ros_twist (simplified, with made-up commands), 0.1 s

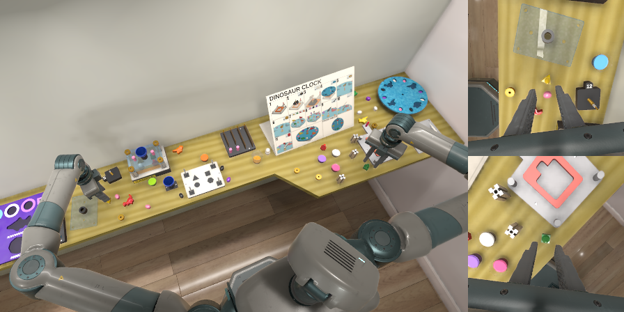R 358 -563 931, 0 0 -100, -87 -49 0, 34. L 662 479 941, 0 0 -100, 98 18 0, 38. Base. Camera 61 143 2041, 44 -16 -88, -40 -92 -3

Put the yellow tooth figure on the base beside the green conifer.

right_twist: {linear: {x: -0.004, y: -0.004, z: -0.137}, angular: {x: 0.00, y: 0.00, z: 0.00}}
right_gripper: {position: 0.034}
left_twist: {linear: {x: 0.000, y: 0.000, z: 0.000}, angular: {x: 0.00, y: 0.00, z: 0.00}}
left_gripper: {position: 0.038}
cmd_vel: {linear: {x: 0.000, y: 0.000}, angular: {z: 0.00}}
